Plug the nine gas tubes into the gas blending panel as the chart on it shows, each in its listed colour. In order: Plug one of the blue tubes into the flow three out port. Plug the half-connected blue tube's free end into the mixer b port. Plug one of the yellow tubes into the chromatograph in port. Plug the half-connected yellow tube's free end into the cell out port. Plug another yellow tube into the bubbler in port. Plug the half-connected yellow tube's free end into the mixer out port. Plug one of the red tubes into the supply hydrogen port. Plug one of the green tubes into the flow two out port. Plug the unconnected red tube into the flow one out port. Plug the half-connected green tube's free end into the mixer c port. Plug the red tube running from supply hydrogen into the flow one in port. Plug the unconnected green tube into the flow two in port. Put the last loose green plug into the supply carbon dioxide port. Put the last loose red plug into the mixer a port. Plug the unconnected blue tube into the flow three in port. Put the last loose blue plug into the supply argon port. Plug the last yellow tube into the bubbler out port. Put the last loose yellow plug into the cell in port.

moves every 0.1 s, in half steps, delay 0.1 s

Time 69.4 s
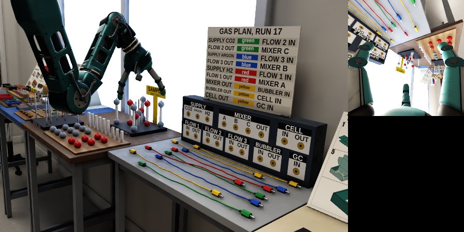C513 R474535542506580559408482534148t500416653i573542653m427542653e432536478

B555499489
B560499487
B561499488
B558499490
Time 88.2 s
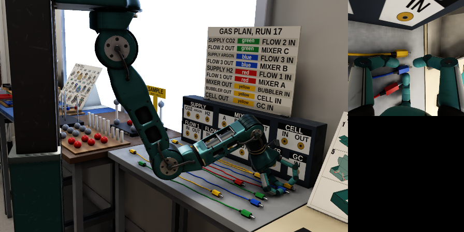C513 R589607492561577479508468406032t500476636i521512636m479512636e494580475

Rt500504500i496498500m504498500
Ri496498500m504498500
Rt500503500i496498500m504498500
Ri496498500m504498500
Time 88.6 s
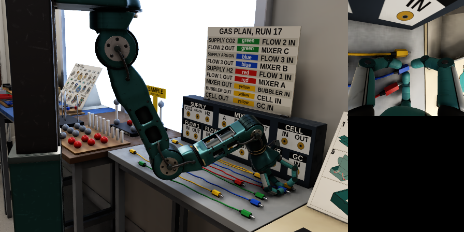C513 R589607492561577479508468406022t500481636i517510636m483510636e494580475

Rt500504500i496498500m499500500
Ri496498500
Rt500504500i496497500
Rt500504500i496498500
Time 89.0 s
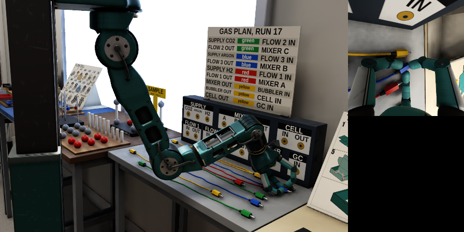C513 R589607492561577479508468406016t500484636i512507637m483510636e494580475

Rt500504500
Rt500500499i499499499m502499499
Rt500502497i496498497m506497497
Rt500504495i494496494m509495494
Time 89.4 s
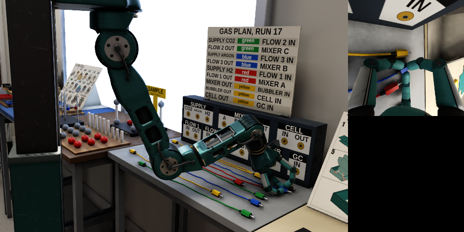C513 R589607492561577479508468406013t500486637i509505636m483510636e494580475

Rt500506495i493496494m509495494
Rt500506496i497498498m507496495
R500492500t500505497i502501502m506496496
R500484500i504502504m506496496
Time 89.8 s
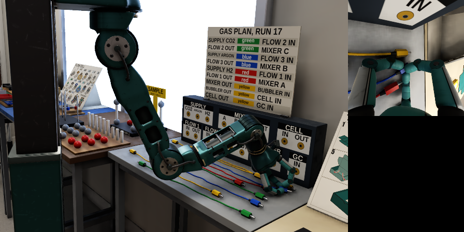C513 R589607492561577479508468406009t500485636i504503631m483510636e494580475

R503476500m506496496
R500474500m506495496
R500482500i500500501m506495496
R500494500
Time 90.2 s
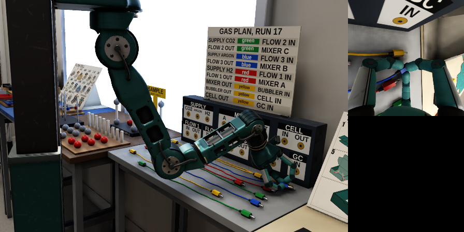C513 R589602492561577479508468406012t500486636i508504634m483510636e496579476

hold
Ri499499500m506495496
R500496500500498500500m506495496
R497478503503490492500m506495496
